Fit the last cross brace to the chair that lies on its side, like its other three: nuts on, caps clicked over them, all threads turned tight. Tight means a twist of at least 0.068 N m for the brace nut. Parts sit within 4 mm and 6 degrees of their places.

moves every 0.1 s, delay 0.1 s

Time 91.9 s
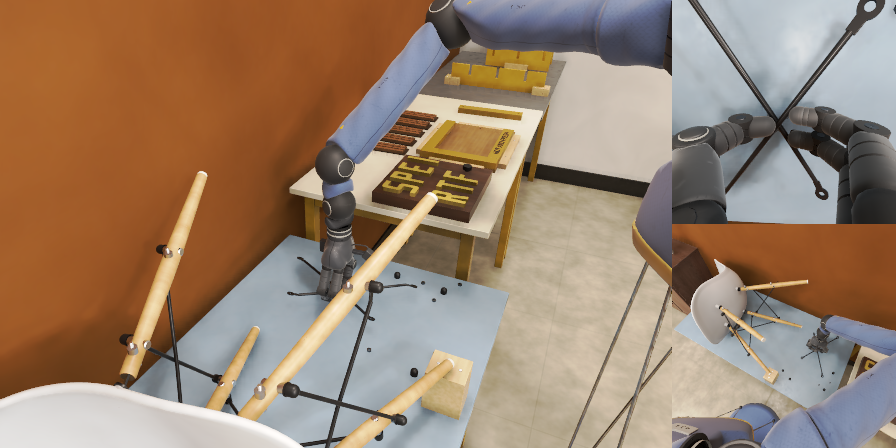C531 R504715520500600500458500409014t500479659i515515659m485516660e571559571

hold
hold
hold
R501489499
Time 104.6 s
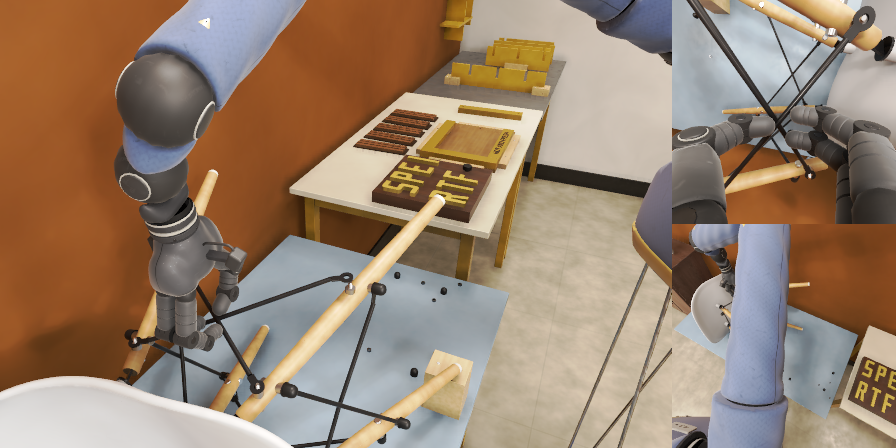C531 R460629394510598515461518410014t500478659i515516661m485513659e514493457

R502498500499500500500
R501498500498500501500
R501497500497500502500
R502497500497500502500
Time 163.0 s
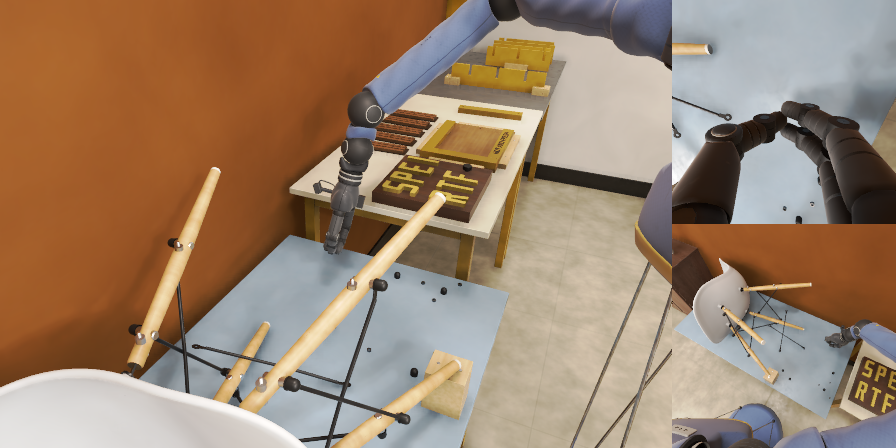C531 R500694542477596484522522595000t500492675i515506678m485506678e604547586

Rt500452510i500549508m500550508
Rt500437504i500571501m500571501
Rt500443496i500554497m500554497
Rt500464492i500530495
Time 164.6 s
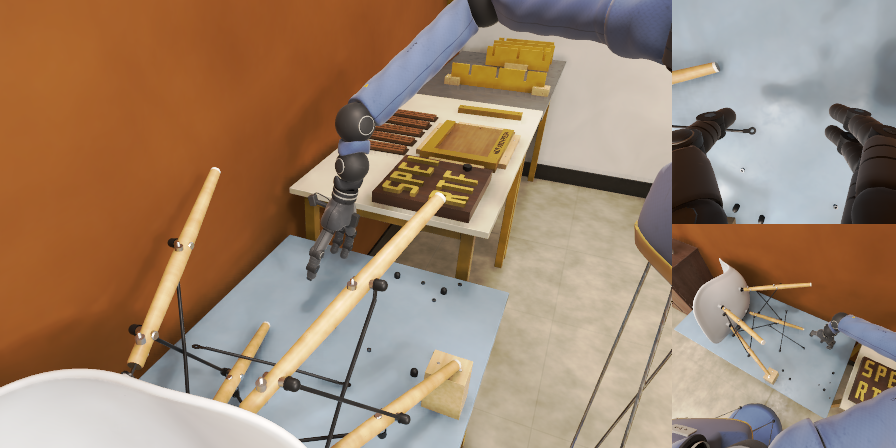C531 R496693522478597503556510582110t500429677i515562678m485562678e584550578

R495495471498526501500t500508500i500488500m500488500e470502483
R495495473495526502500t500509500i500488497m500488497
R496494473494526502500t500509500i500488492m500488492
R497494475494525502500t500510500i500487486m500487486
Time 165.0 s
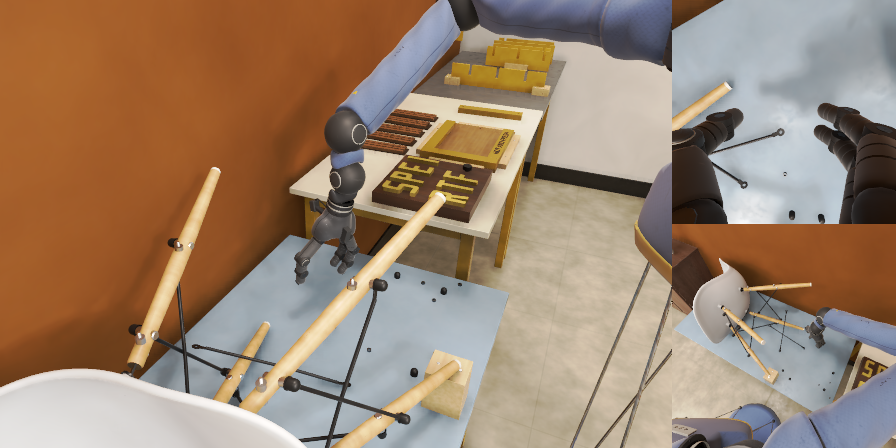C531 R494691510478597508582514555085t500440677i515547676m485547676e574551573

R496494475493525502500t500510500i500488486m500488486
R496494476493525502500t500510496i500491490m500491490
R496494475493525502500t500512490i500497496m500497496e486502491
R496493475493525502500t500512485i500498499m500498499
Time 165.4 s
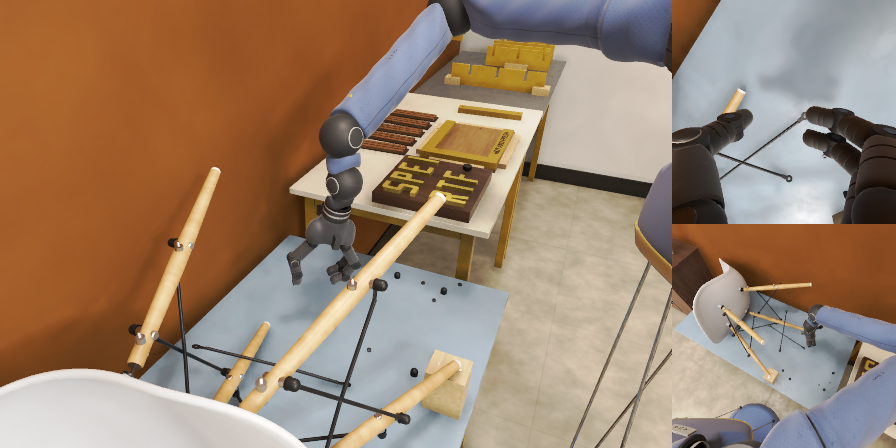C531 R492689500477597507596521521057t500453675i515532661m485532661e568553569

R496493476493526502500t500512486
R496493476493525501500t500508496i500497499m500497499
R496493475493525501500t500496505i500499500m500499500
R496493475493525502500t500498500
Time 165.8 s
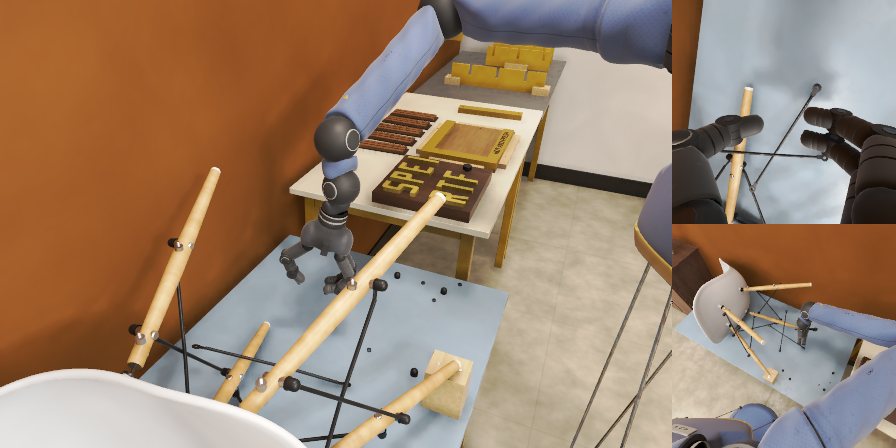C531 R489687490477597505596523482041t500466662i515530660m485530660e563554565

R496493475494525502500t500501495
R495493474493525501500t500505494e485502488
R496493472493525501500t500501498i500499499m500499499e485503488
R495494472492525501500t500505497i500496498m500496498e487506488
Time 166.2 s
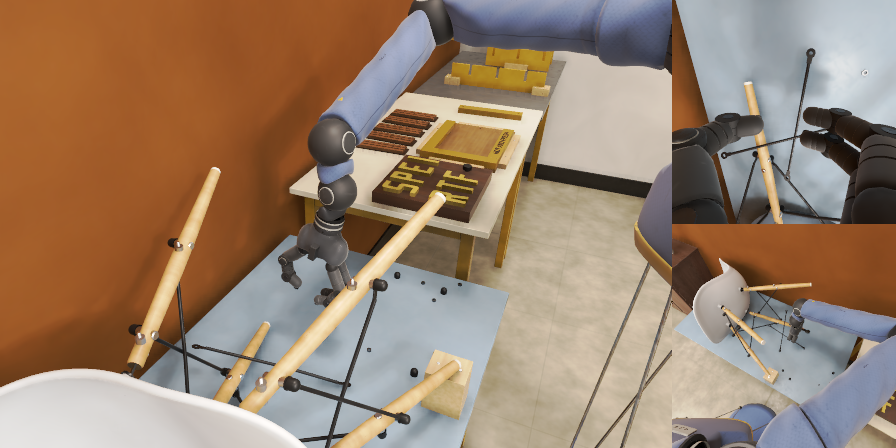C531 R487685479477597504582522447041t500467659i515530660m485530660e557556560

R495495469491525501500t500501500i500501500m500501500
R495497468491524500500
R494501465490523500500t500499501m500502501
R494509466491520501500
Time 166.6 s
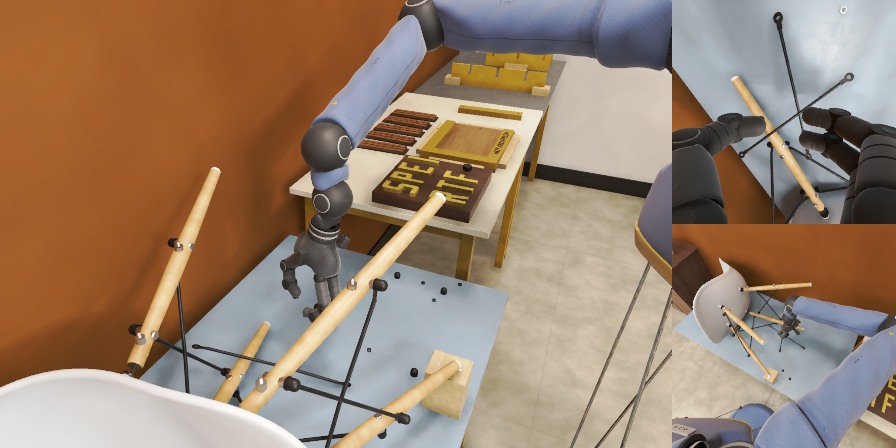C531 R485684466476597500558514420040t500468658i515530660m485530660e551559555

R495519473493513501500
R498524482496505501500e494515491
R500522491498501500500
R501515497
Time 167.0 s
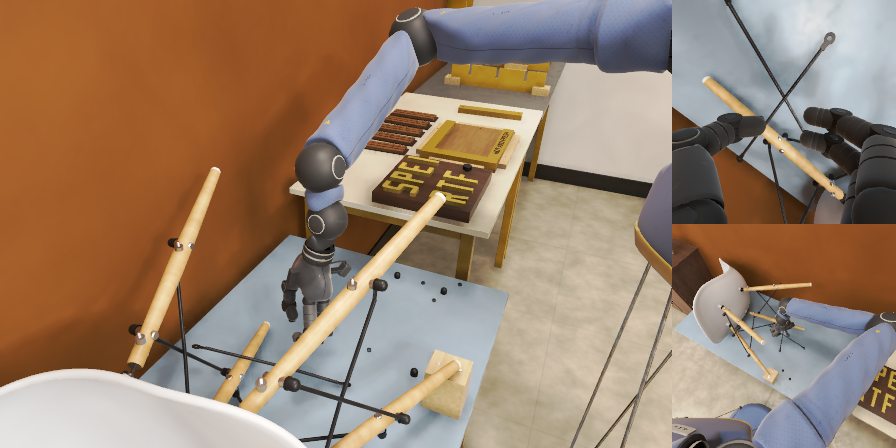C531 R482692456475597496544507410040t500468659i515531660m485530660e547566550

R501506499
hold
hold
hold
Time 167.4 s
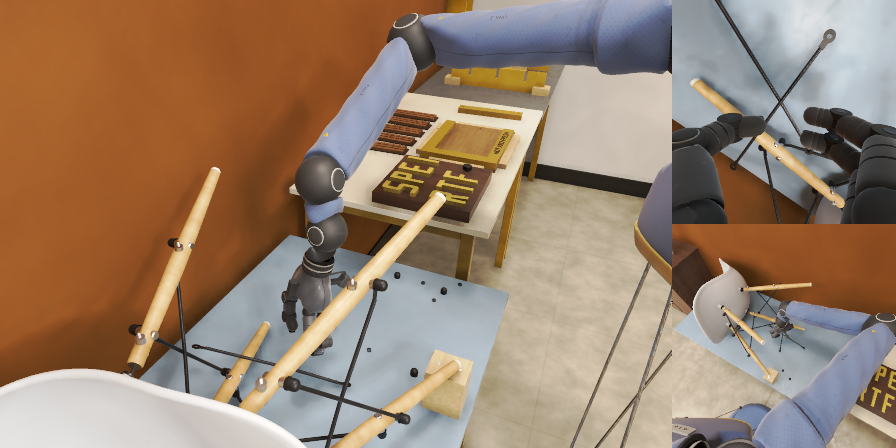C531 R482695456476597495544506410040t500468659i515531660m485530660e547567549

R499505499
R496512499
R494519499
R493524498500501500500
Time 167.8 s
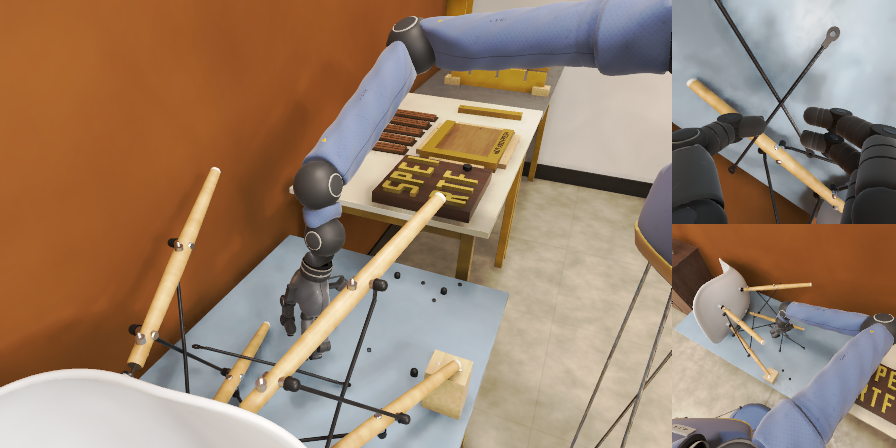C531 R481700456476597495544506410040t500468659i515531660m485530660e546569548

R493527498
R493525498e495513490
R495521499
R497514499
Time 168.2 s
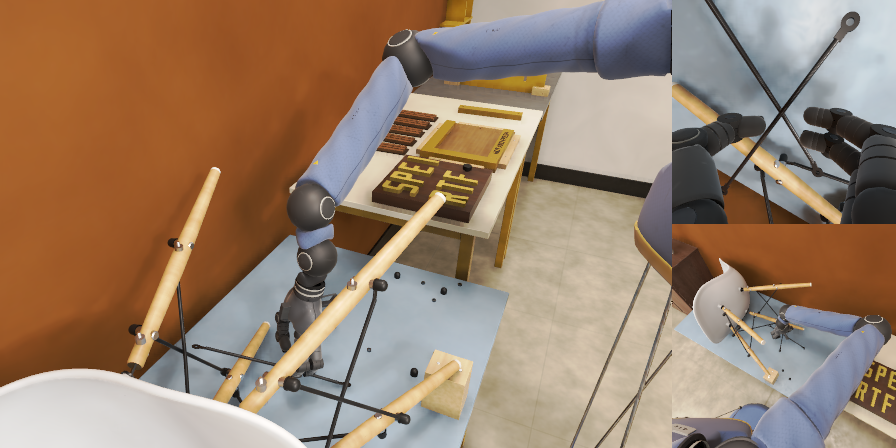C531 R477712455476597495543506410040t500468659i515531660m485530660e544575544

R500508500
hold
hold
R501498499
R500499499
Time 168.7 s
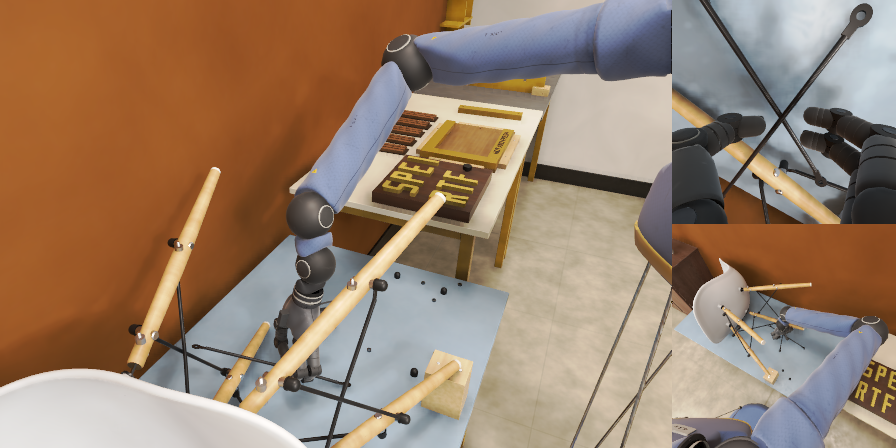C531 R477714456476597495543506410040t500468659i515531660m485530660e544576543

R500502499501500500500
R500504498
R500505498
R499505499
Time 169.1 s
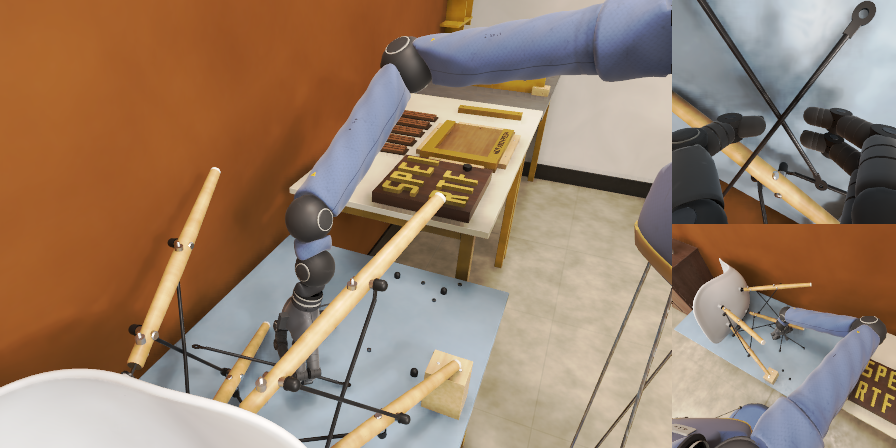C531 R477716455476597496543507410040t500468659i515531660m485530660e543577542

R499504499
R500502499
hold
hold
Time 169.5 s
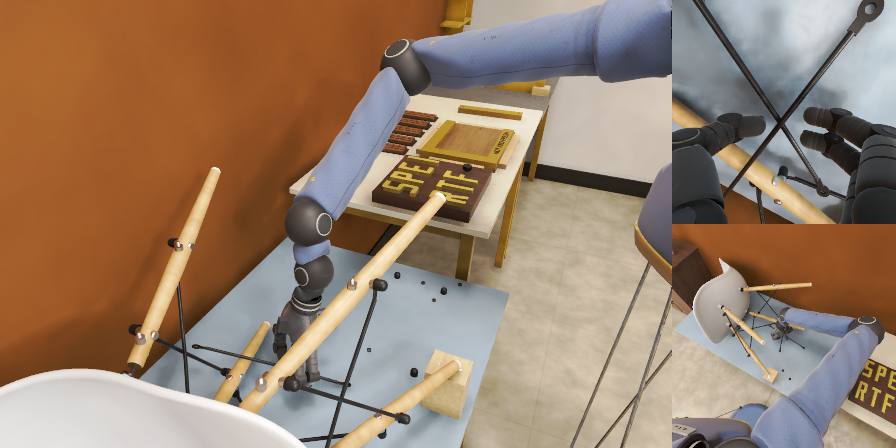C531 R476717455476597496543507410040t500468659i515531660m485530660e543578542

Rt500505500i500496500m500496500
Rt500506500i500495500m500495500
Ri500495500m500495500
Rt500503500i500495500m500495500
Rt500502500i500495500m500495500
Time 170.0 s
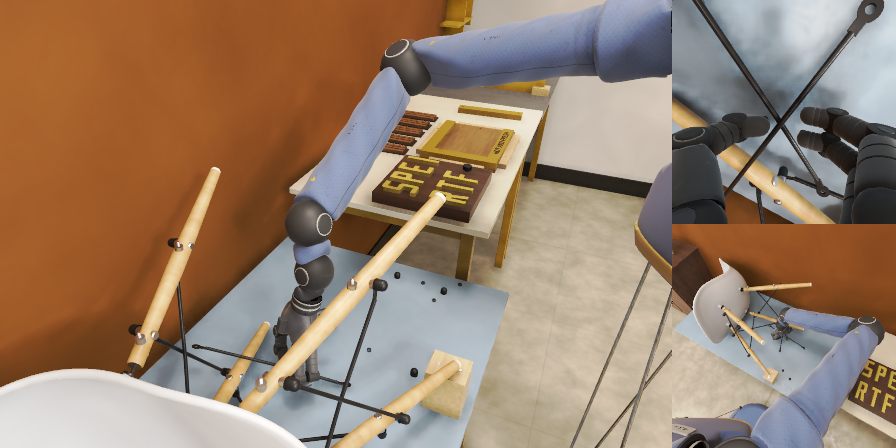C531 R476717455476597496543507410030t500473659i515526660m485525660e543578542

Rt500502500i500495500m500495500
Rt500503500i500495500m500495500
Rt500503500i500495500m500495500
Rt500504500i500495500m500495500
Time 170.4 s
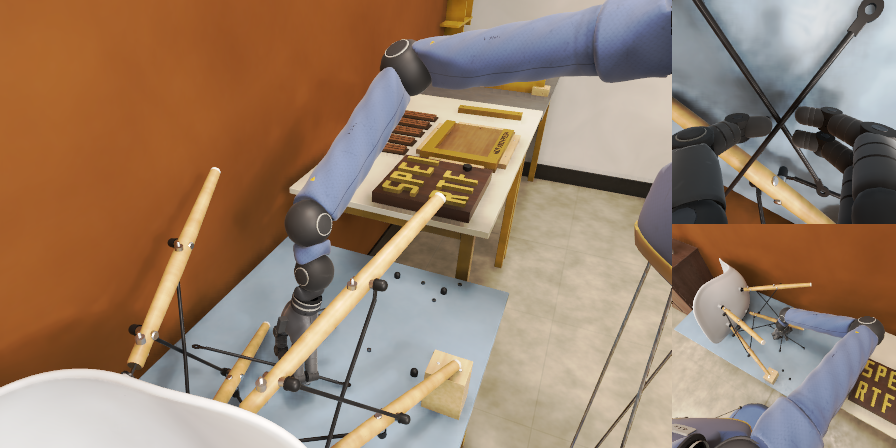C531 R476717455476597496543507410020t500477659i515519660m485519660e543578542

Rt500504500i500495500m500495500
Rt500500499i500499500m500499500
Rt500503498i500498499m500498499
Rt500506496i500496497m500495497
Rt500509495i500494496m500493496
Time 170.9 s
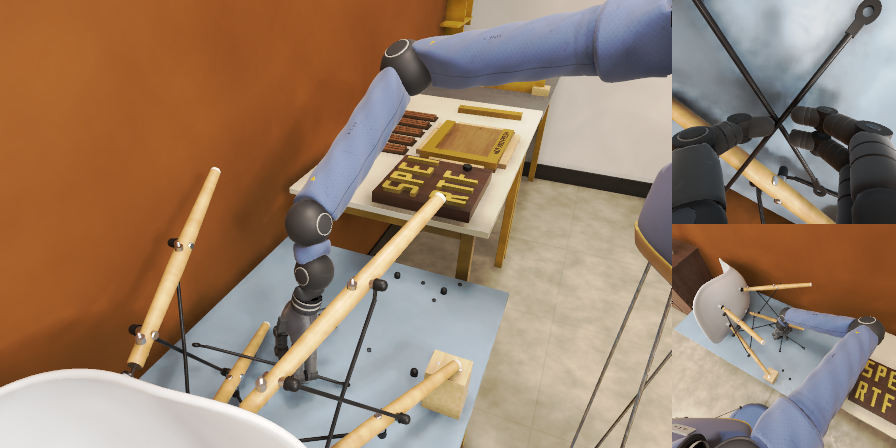C531 R476717455476597496543507410016t500478658i515516660m485516660e543578542

R501499499t500508496
Rt500506498i500495499m500494498
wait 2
Rt500507497i500495498m500494497
Ri500496498
hold
R500497500
R501495500
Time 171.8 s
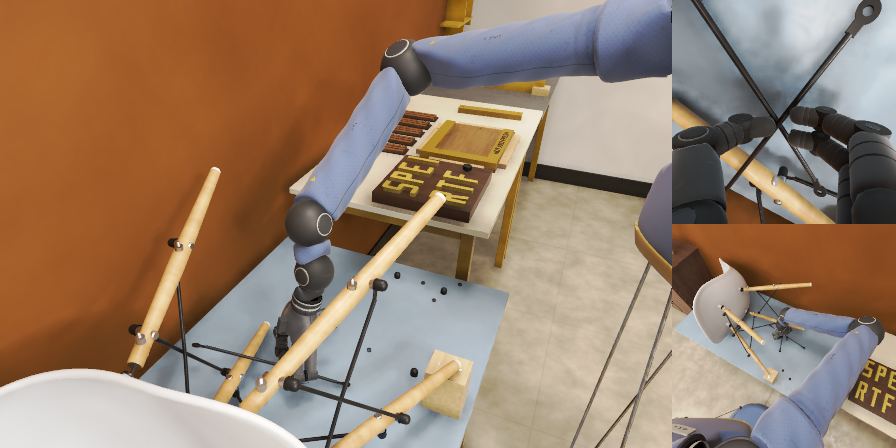C531 R476717455476597496543507410015t500479659i515515660m485516661e543578542

R502491501t500505497i500497499m500495497
R502486502t500503499i500499500m500497498
R502483503
R502481503
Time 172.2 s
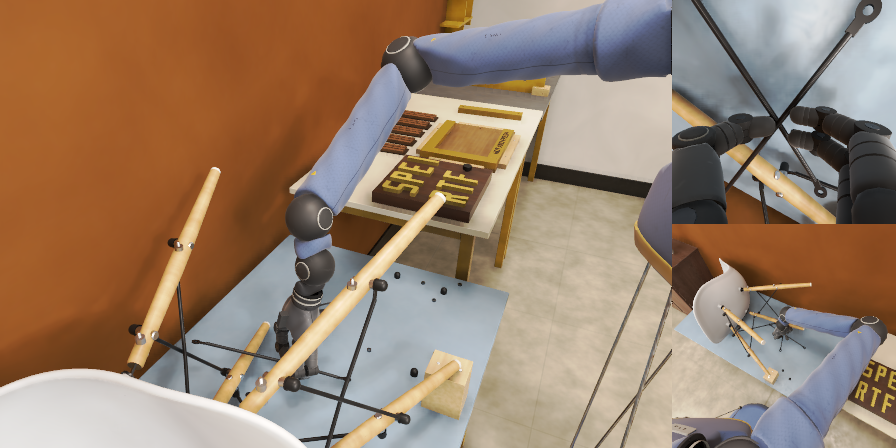C531 R477713456476597496543507410015t500478660i515516660m485516660e544576544

R503483503t500504497i500498499
R502486502t500505497m500496498
R502490500t500506497i500497499e499494501
Rt500505497
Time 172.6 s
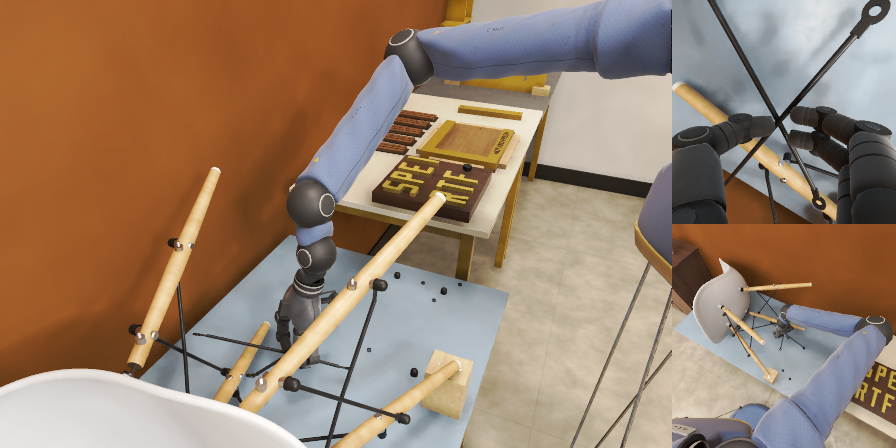C531 R478708457476597496543507410015t500478660i515516660m485515660e545573546

hold
R501499500501500500500
hold
hold
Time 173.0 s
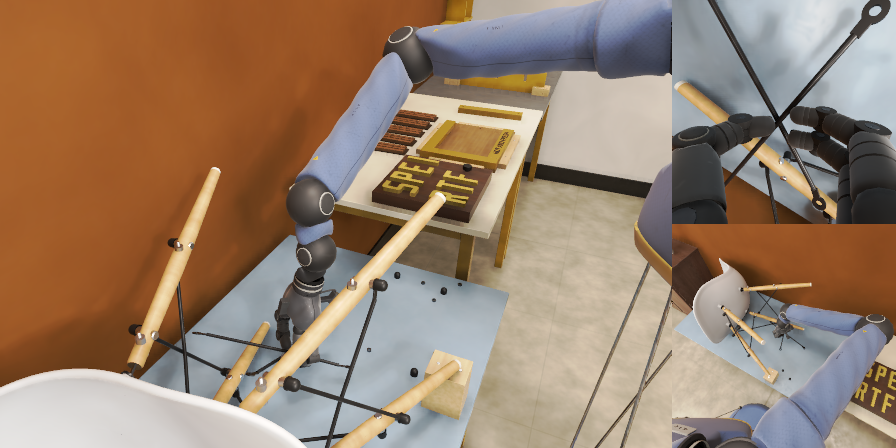C531 R477707458476597497543508410015t500478660i515516660m485515660e545573545

hold
R501500498
R501503498
R500506497
R500508497
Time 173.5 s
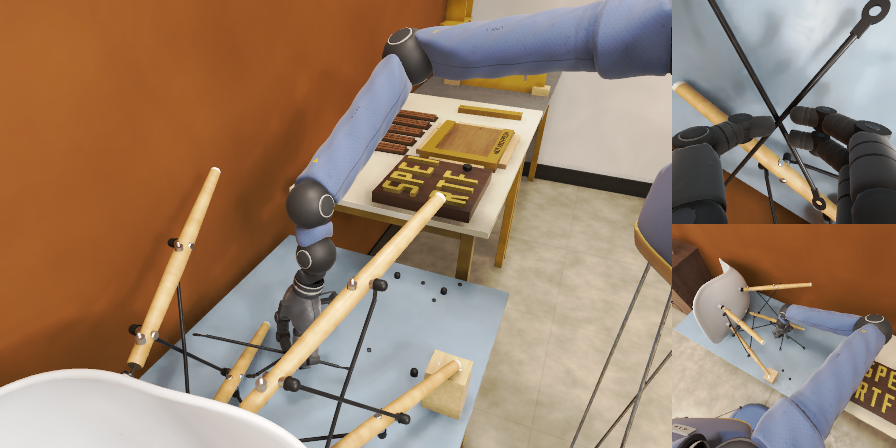C531 R477709457476597497543508410015t500478660i515516660m485516660e544574545

R499508497
R499508498
R499507498
R501507498
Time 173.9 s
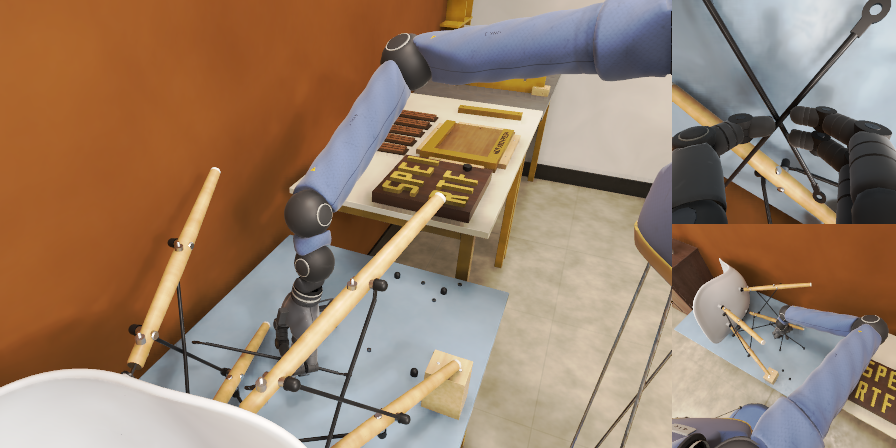C531 R477713456476597497543508410015t500478659i515516660m485516661e543576543

R501506498499500501500t500506497i500496499m500494497
R500505498t500505497i500497499m500495497
Rt500502500i500499500m500498499
R500499498t500499501i500501500m500501500
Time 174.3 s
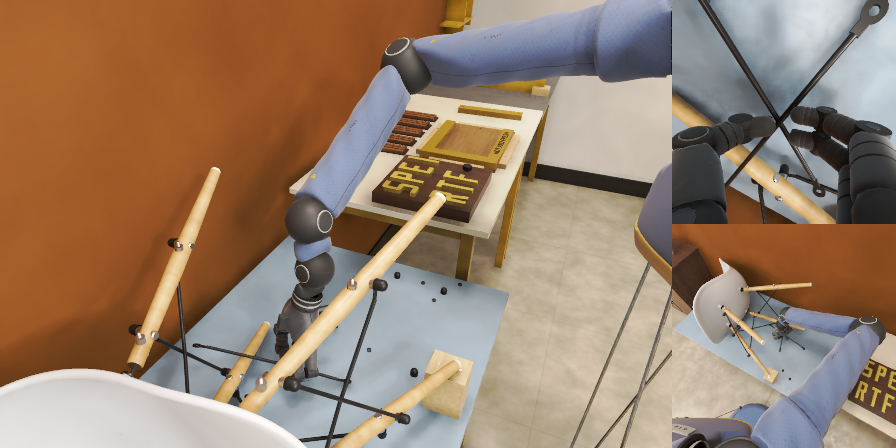C531 R476716456476597496543507410016t500479659i515517660m485517662e543578542

R501498499500500500500t500497500i500502499m500502499
Rt500496500i500503500m500504499
Rt500495500i500504500m500505500
Rt500492500i500510500m500511499
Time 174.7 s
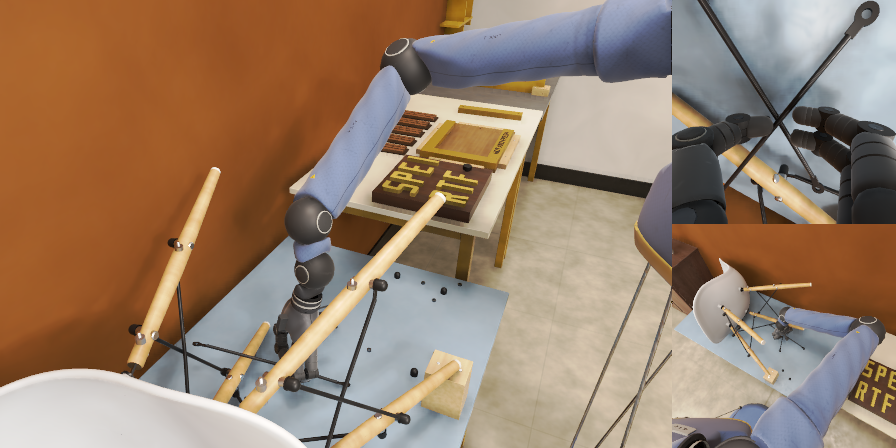C531 R476716456476597496543507410023t500474659i515520660m485521661e543578542

Rt500495499m500509499
Rm500506499
Rm500502500
hold
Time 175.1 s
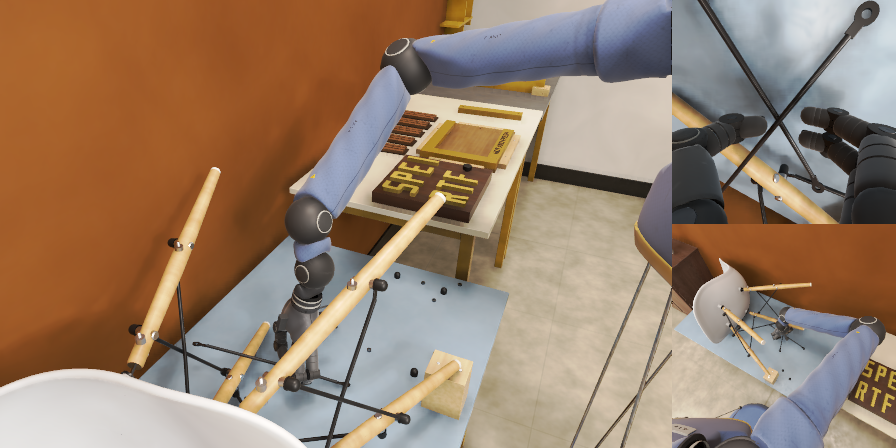C531 R476716456476597496543507410037t500469658i515528660m485529660e543578542

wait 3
R500502500500502500500
R500505501500503499500
R499505500
R499504499
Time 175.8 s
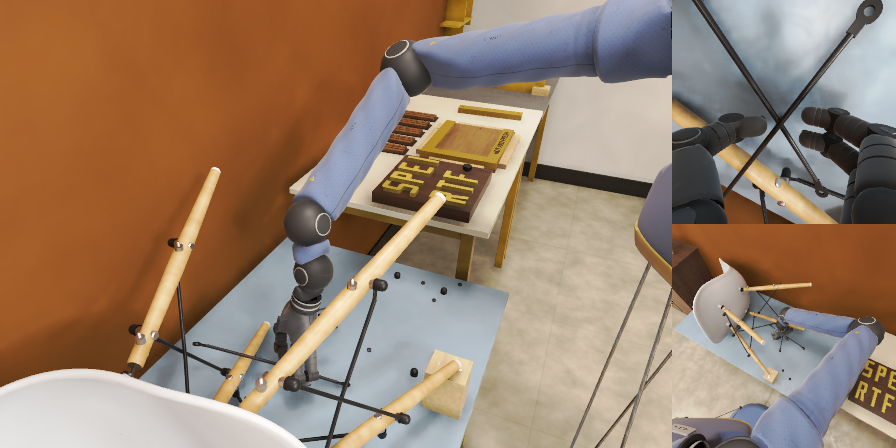C531 R476718456477597497541507409037t500469658i515528660m485529660e543579541

hold
R501501500
Rt500505500i500496500m500495500
R501499500500501500500t500506500i500495500
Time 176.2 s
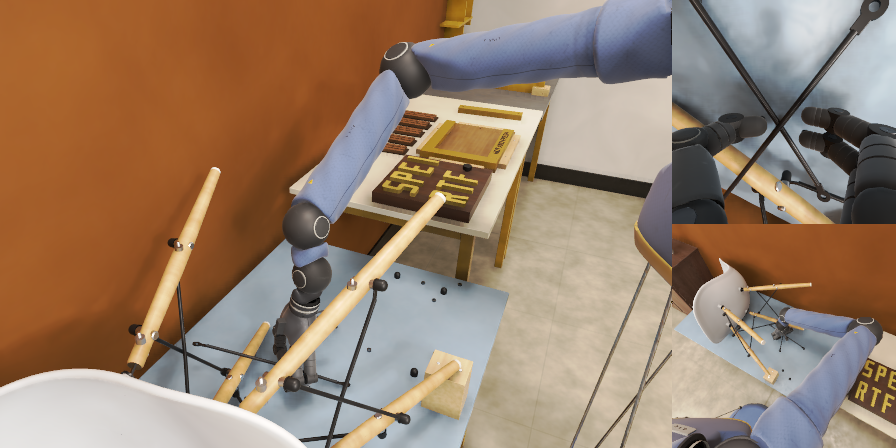C531 R476719456477597497541507409035t500470658i515528660m485528660e543580541

Ri500495500m500495499
R501499499500500500500t500503500i500495500m500495500
Ri500495500m500495500
Rt500502500i500495500m500495500
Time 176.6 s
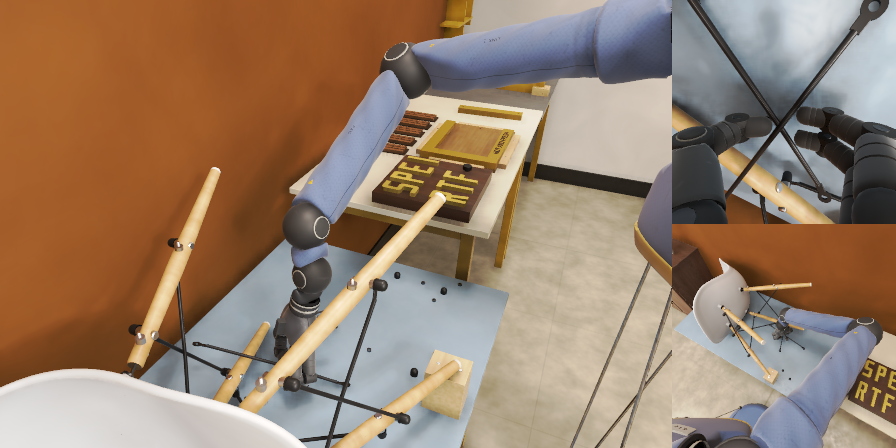C531 R476719456477597497540507409023t500476658i515521660m485521660e543580541

Rt500503500i500495500m500495500
Rt500504500i500495500m500495500
Rt500499500i500499500m500499500
Rt500503498i500497498m500497498
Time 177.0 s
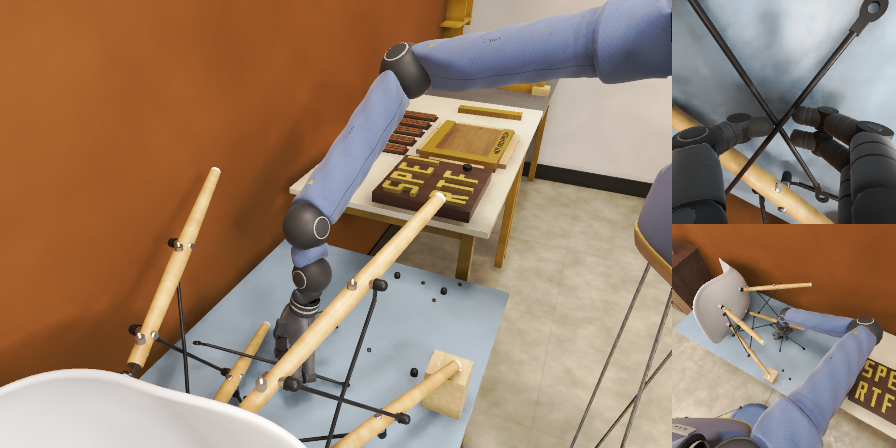C531 R476719456477597497540507409019t500476659i515518661m485518661e543580541

Rt500508495i500494496m500494496
Rt500511494i500492495m500492495
Rt500510495i500493496
Rt500510496i500492497m500491497
hold
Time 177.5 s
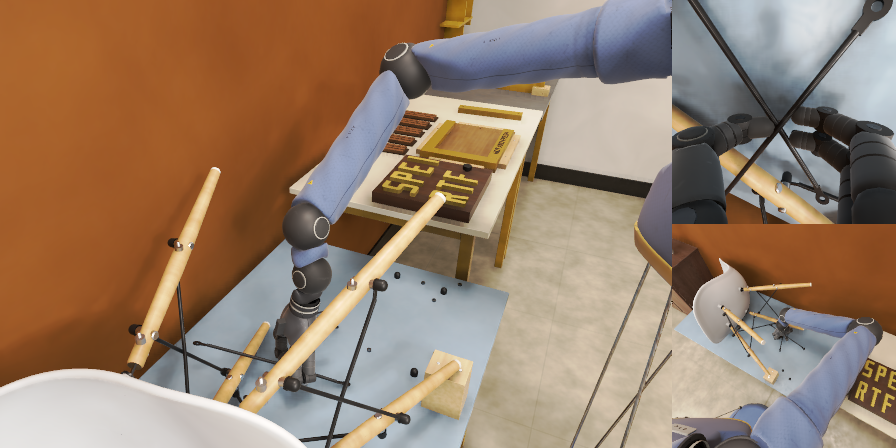C531 R476719456477597497540506409016t500479657i515517659m485517659e543580541

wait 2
Rt500508496i500494497m500494497
Rt500503499i500498499m500498499
Rt500499500i500501500m500501500
Rt500498500i500502500m500502500
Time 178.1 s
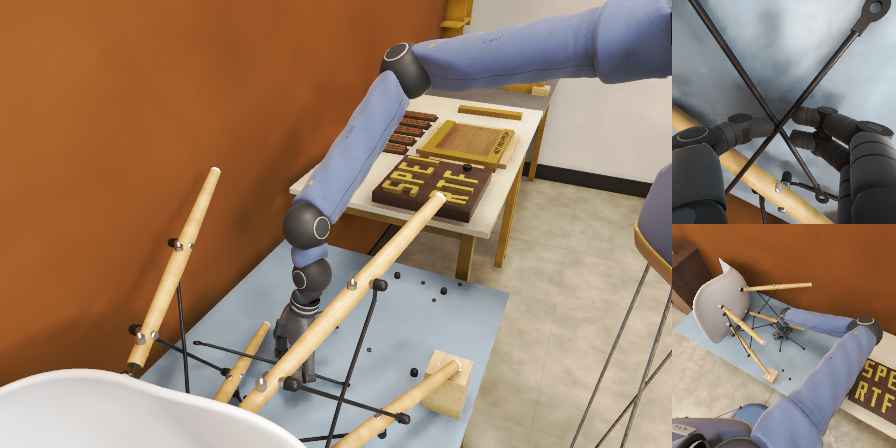C531 R476719456477597497540507409019t500477658i515518660m485518660e543580541

Rt500498500i500502500m500502500
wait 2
R501498499501500497500t500499499
R501497499503500494500t500506500i500496500m500495500
Ri500495500
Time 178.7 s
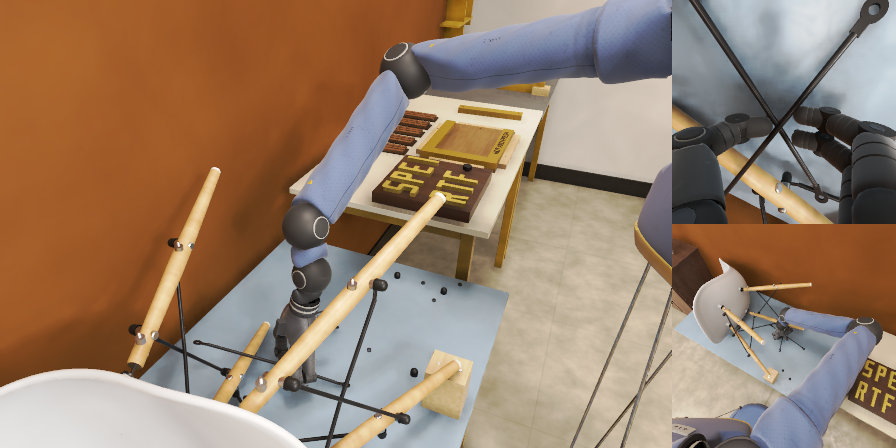C531 R476719456480598497540506409022t500475658i515519660m485520660e541580539

Rt500501501i500500501m500498500
R501498500t500503498i500497498m500497498
Rt500507495i500494496m500494496
Rt500510495i500492496m500493496
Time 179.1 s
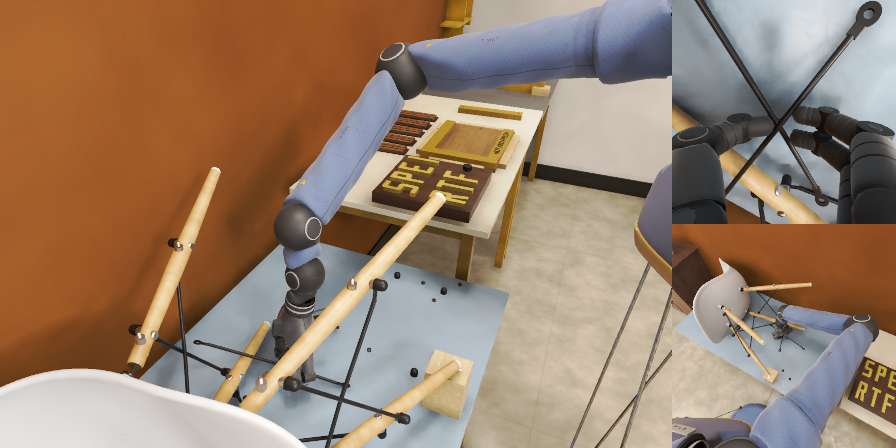C531 R476719456482598499541507409018t500477659i515518660m485518661e540579538

hold
Ri500492497m500493497
Rt500507497i500494498
Rm500494497
Ri500494497
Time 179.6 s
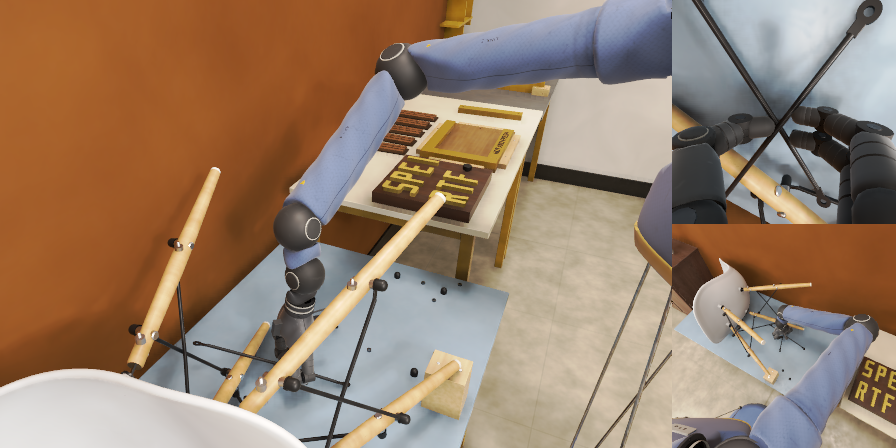C531 R476719456482598499541507409017t500478658i515517660m485517660e540579538

hold
R501496500
R501494500
R502489501e499492502
R503485502e500490504
R503482503t500509495
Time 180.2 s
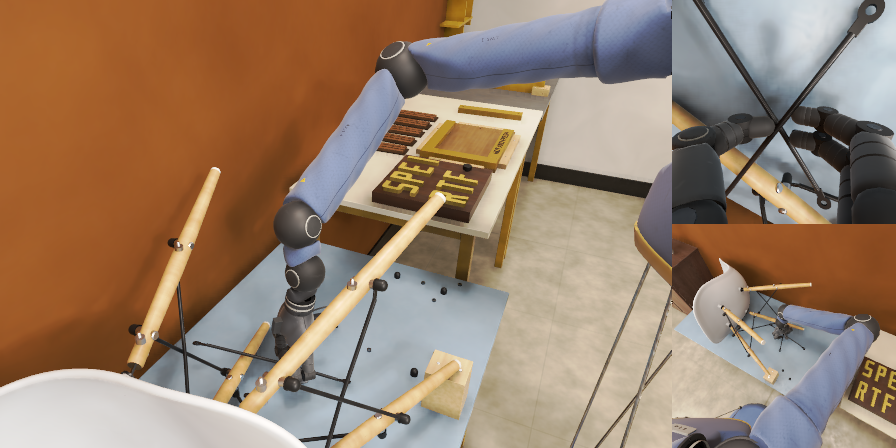C531 R476715457482598499541507409017t500478659i515517660m485517660e540576539

R503482503
R502482503t500510495i500493497m500493497
R502486502t500511494i500492496m500492496
Rm500491496
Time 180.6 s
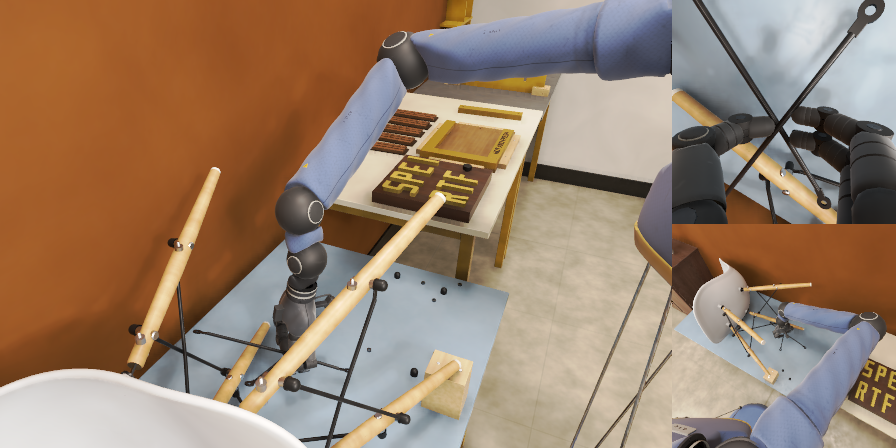C531 R477710458482598499541507409016t500479658i515517660m485517660e542573542

R501497500
R501498499
hold
R501497499500501500500
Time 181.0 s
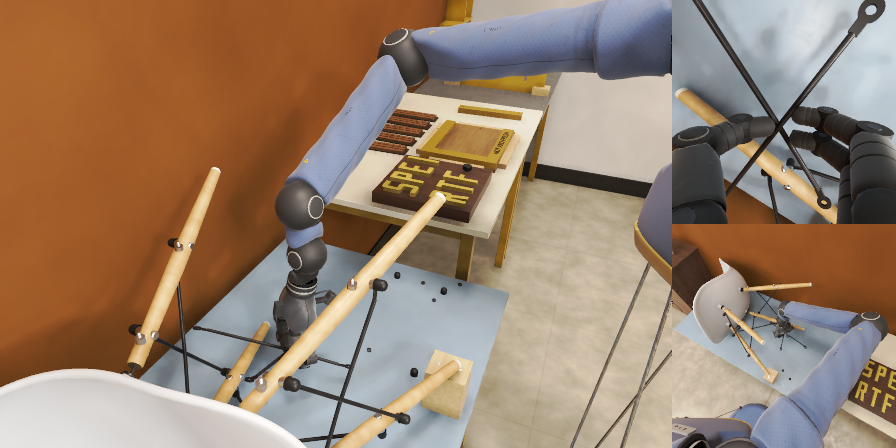C531 R477709458482598499541507409016t500479658i515517660m485517660e542573542

R503492501500502499500
R504486503501503499500
R505478504501504498500
R507472506501506497500
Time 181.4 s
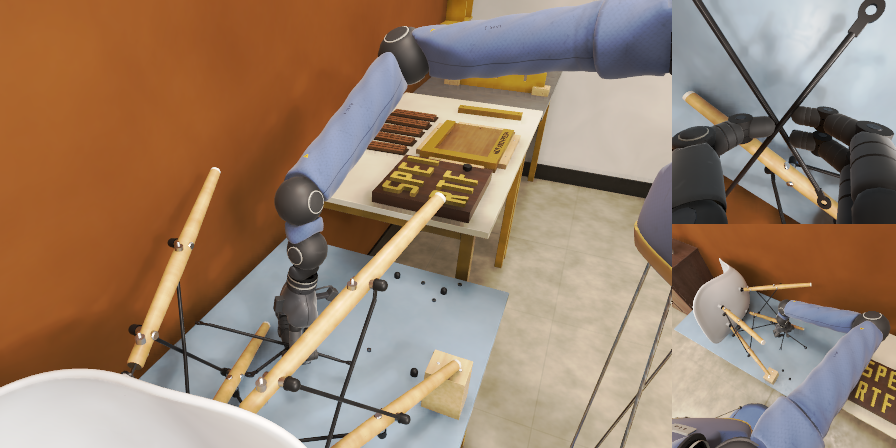C531 R479704459484599500537506407016t500479658i515517660m485517660e542571543

R508465508502508496500
R511461509502509495500e499480504
R511455509502510495500e499477504
R512452509503511494500e499477504
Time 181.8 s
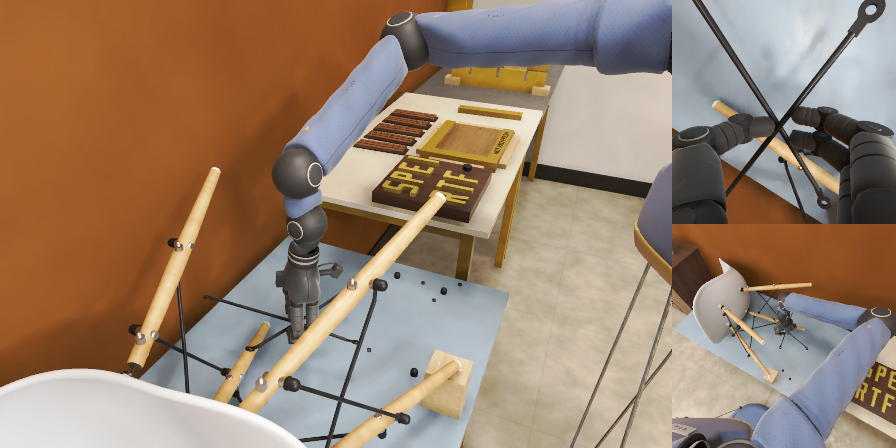C531 R483689463490599503526506404016t500479658i515517660m485517660e543563546

R511450510503512494500e499477503
R511450509503512493500e499476503
R511449508502512493500e499476502
R510449506502512493500e498477500
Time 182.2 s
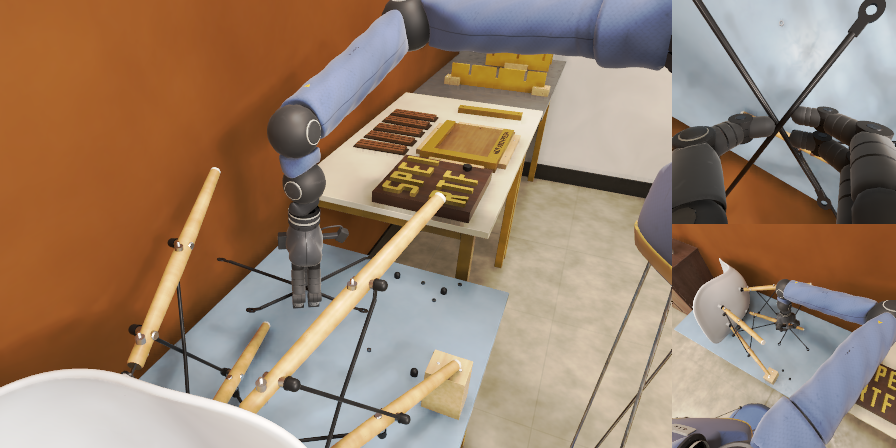C531 R488666468500600507507507401016t500479658i515517659m485517660e544553548

R509451505502512493500e496469498
R508453503502512492500e493456494
R507454501502512492500e492450490
R505451499502513492500e493446488
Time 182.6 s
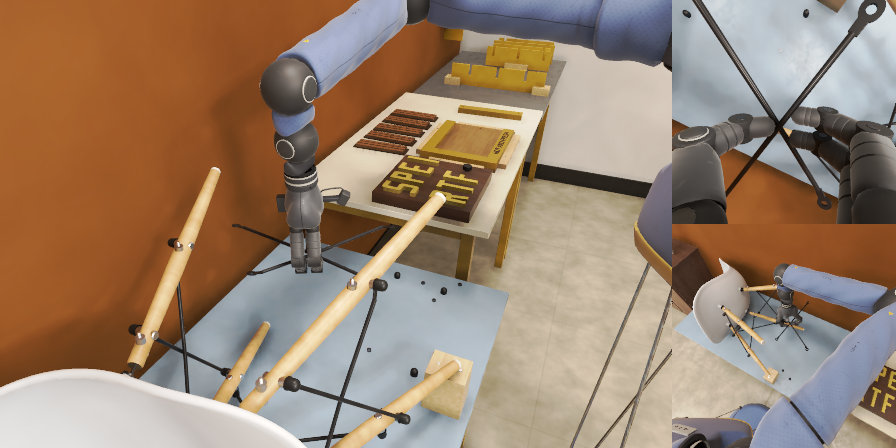C531 R491650470509599508493509401016t500479658i515517659m485517660e542536547

R504450495502514492500e492446483
R502450492502514491500e491449479
R500451486502513491500e490448474
R497454481502513491500e488446466
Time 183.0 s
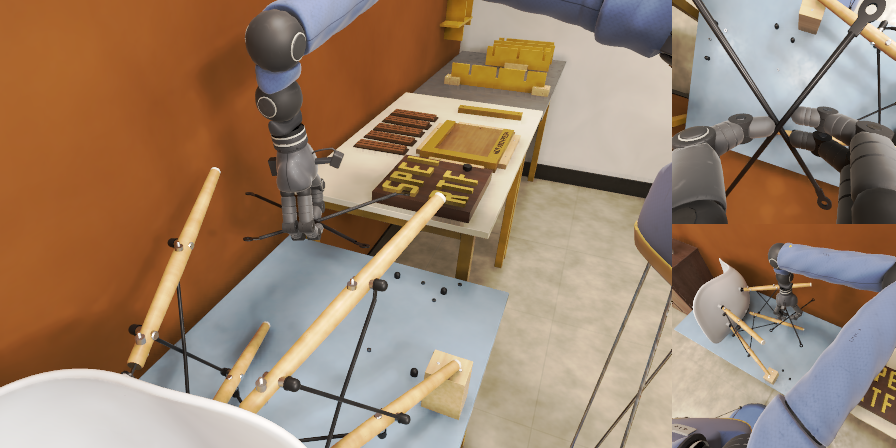C531 R492630467522597507475512404016t500479658i515517659m485517660e539514540

R494457474502512491500e487442457
R491460467502511492500i500492497m500492497e485443448
R489467461502509494500e485447441
R487474458503506495500e483462441
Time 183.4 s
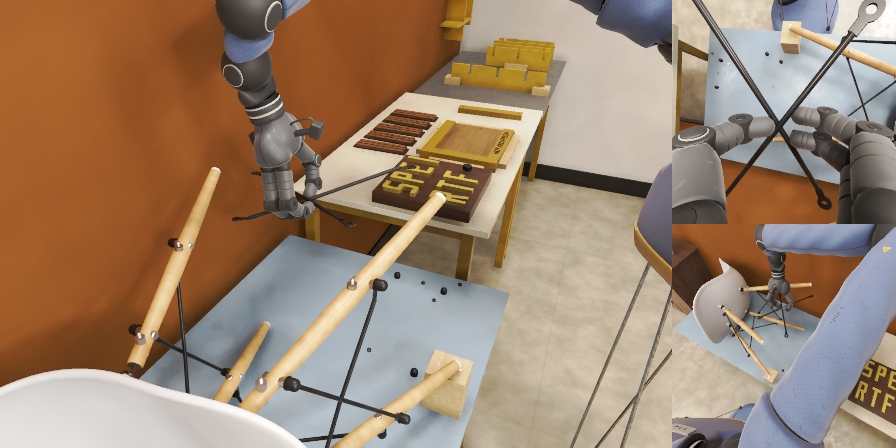C531 R488614454533594505461518410016t500479658i515517660m485518660e534490519

R486481456503504497500e480482446
R486487453503503498500e481486444
R487493452504502499500e483486440
R488496451504500501500e483493441
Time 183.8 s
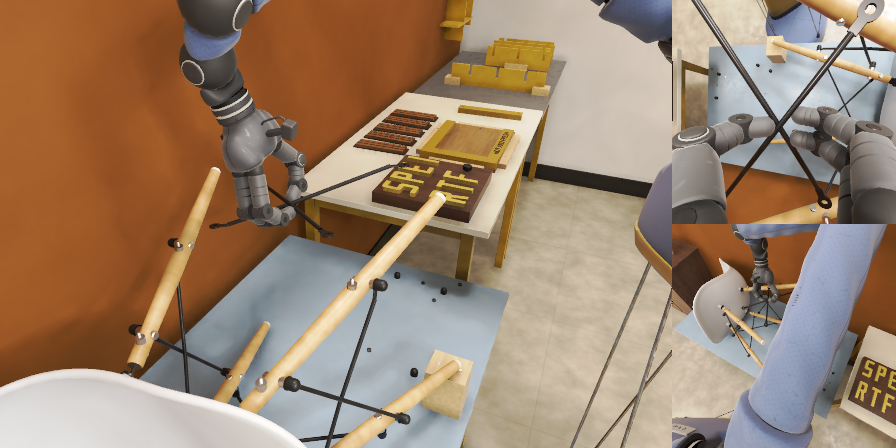C531 R481609432537593509458525413016t500479658i515517660m485518660e526481495

R489499450505499502500e483502444
R489501451505499503500e484506445
R489503453505499503500e486507445
R490504457505499503500e488508447
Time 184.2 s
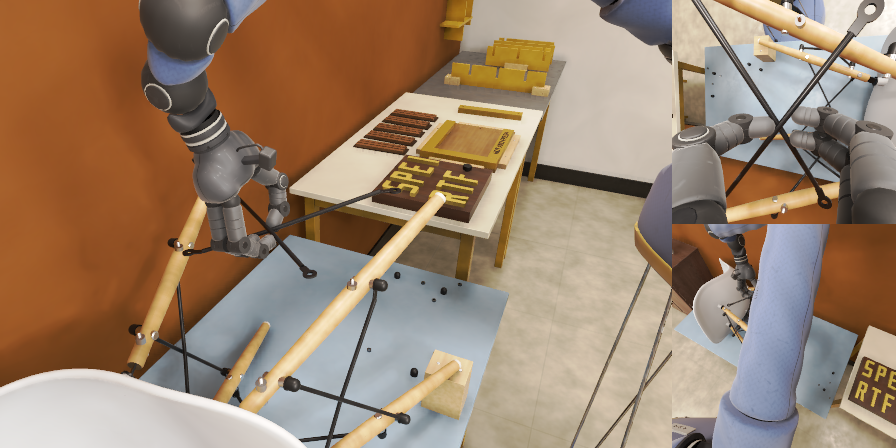C531 R476610415534593515458530414016t500479658i515517660m485518660e520481472

R492505462504499502500e492505449
R493503467504498502500e498499450
R495502474503498502500e500498458
R497501480502499502500e500501470
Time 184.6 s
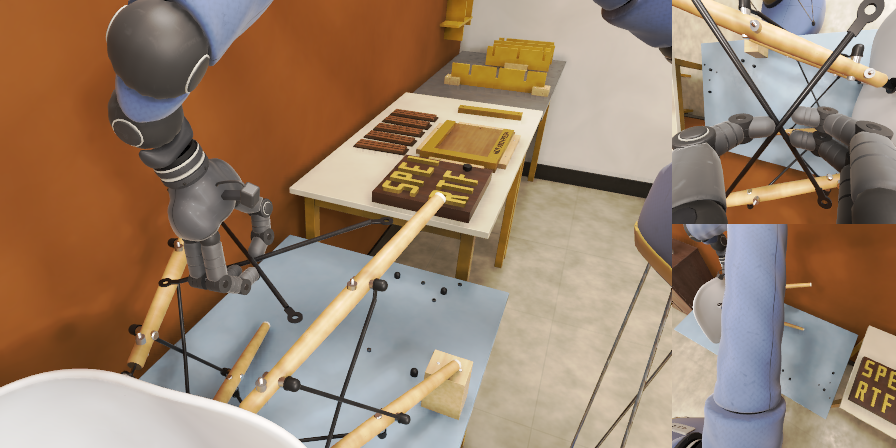C531 R473612401532592522460534415016t500479658i515517660m485518660e519481452

R498500488501500502500
hold
hold
hold
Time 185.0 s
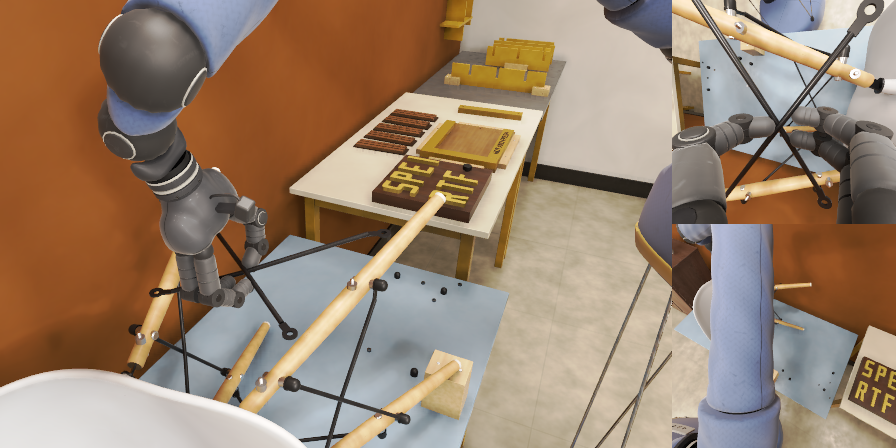C531 R472613398530593522459534415016t500479658i515517660m485518660e519481448

R502498498
hold
hold
R502499499
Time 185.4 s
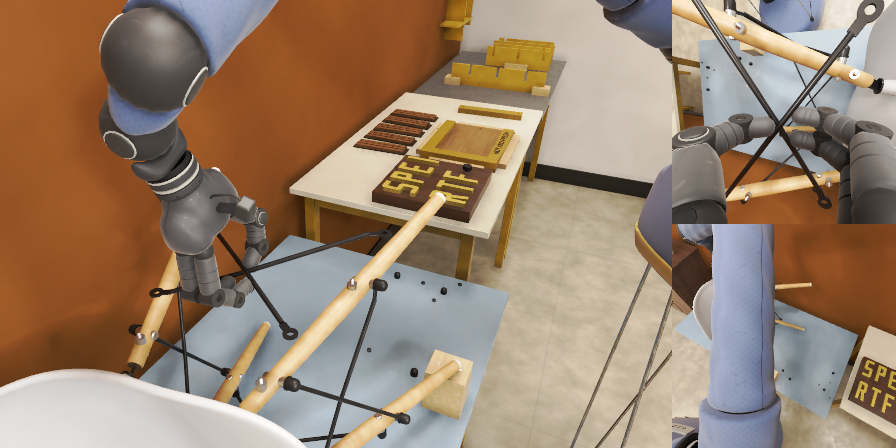C531 R472613398530593522459534415016t500479658i515517660m485518660e519481448

R502499499
Rt500511493
hold
hold
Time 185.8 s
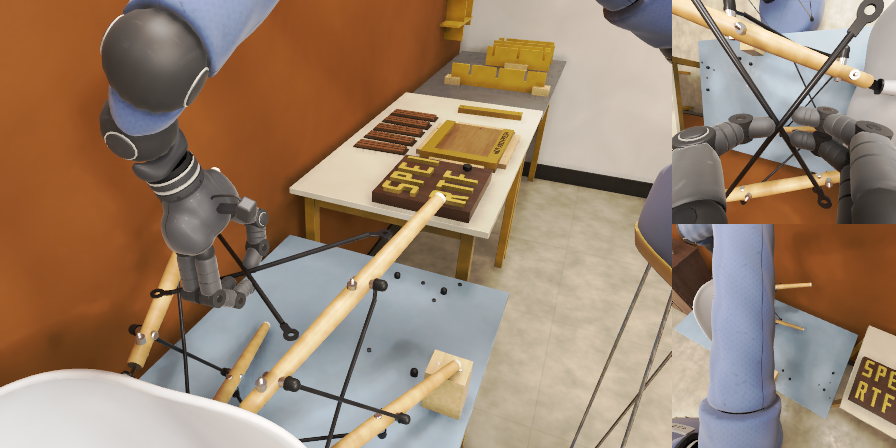C531 R472613398530593522459534415016t500479658i515517660m485518660e519481448

R496504499
R490510501
R484516502
R482519502499500501500
